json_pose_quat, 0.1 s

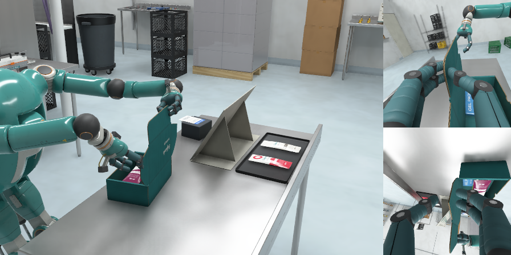R 668 -268 216, 33 57 -75, -94 24 -23, 30, tips 0 -24 145, 12 23 146, -12 23 147. L 693 50 289, 16 -98 -11, -95 -12 -28, 0, tips 0 8 145, 12 -8 147, -12 -4 145. Base. Camera 1084 -1325 797, -20 91 -37, 98 22 1
{"right": {"position": [0.668, -0.268, 0.216], "rotation": [0.332, -0.603, 0.715, 0.121], "gripper": 0.030, "thumb": [0.000, -0.024, 0.145], "index": [0.012, 0.023, 0.146], "middle": [-0.012, 0.023, 0.147]}, "left": {"position": [0.693, 0.050, 0.289], "rotation": [0.357, 0.492, -0.560, 0.563], "gripper": 0.000, "thumb": [0.000, 0.008, 0.145], "index": [0.012, -0.008, 0.147], "middle": [-0.012, -0.004, 0.145]}, "base": [0.000, 0.000, 0.000]}

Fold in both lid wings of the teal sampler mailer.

{"left": {"position": [0.692, 0.052, 0.282], "rotation": [0.302, 0.412, -0.613, 0.603], "thumb": [0.000, -0.015, 0.131], "index": [0.012, 0.015, 0.135], "middle": [-0.012, 0.012, 0.137]}}
